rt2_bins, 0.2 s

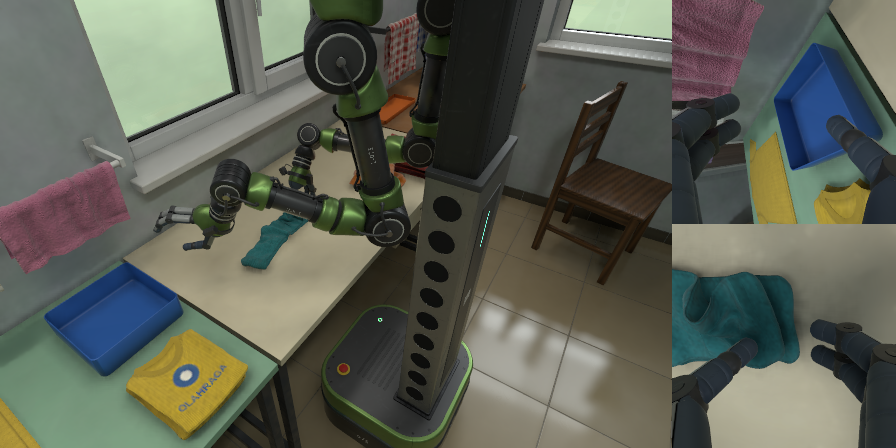R 411 -18 186, 0 3 -100, 7 -100 -3, 43, tips 0 -31 145, 12 29 146, -12 29 146. L 415 435 376, 78 45 -44, -29 -37 -88, 70, tips 0 44 146, 12 -44 147, -12 -43 147. Base. Camera -327 809 979, 46 -63 -62, -82 -57 -3

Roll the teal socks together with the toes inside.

0 128 129 121 128 128 128 168 128 128 128 128 128 128 128 128 128 128 128 128 128 128 128 113 128 128 128 128 128 128 128 128 128 128 128 128
